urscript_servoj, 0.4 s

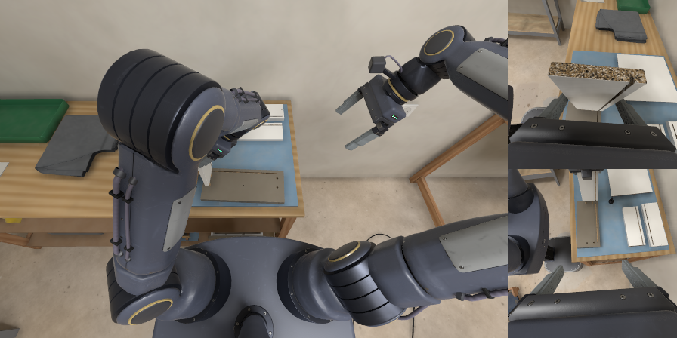R joints 56 14 56 96 -2 76 -91, 411 -237 322, -1 50 -87, 100 0 0, 110. L joints -58 47 -37 103 -32 70 131, 415 154 212, 2 67 -74, 100 -4 0, 90. Torso joints 570. Base. Head 0 60. Camera 39 -1 747, 50 0 -87, 0 -100 0
servoj([0.9845, 0.2528, 0.9729, 1.6729, -0.0364, 1.3332, -1.5889]) # right
rq_move(0) # right
servoj([-1.0039, 0.8192, -0.6373, 1.7913, -0.5506, 1.2150, 2.2950]) # left
rq_move(47) # left
set_torso([0.570])
set_base([0.000, 0.000, 0.0000])
set_head([0.0024, 1.0448])

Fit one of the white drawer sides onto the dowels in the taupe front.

servoj([-1.0040, 0.8312, -0.6335, 1.7936, -0.5471, 1.2068, 2.3043]) # left
rq_move(70) # left
set_base([0.000, 0.000, 0.0002])
